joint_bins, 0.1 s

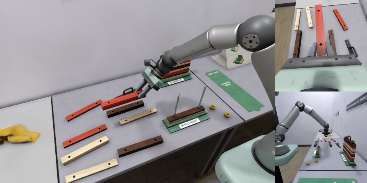R joints -35 34 -14 100 71 52 64, 518 380 178, -1 71 -71, 100 1 1, 30. Torso joints 510. Camera -69 631 777, 68 -28 -68, -39 -92 -1

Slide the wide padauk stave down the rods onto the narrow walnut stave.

132 120 126 137 125 132 124 0 128
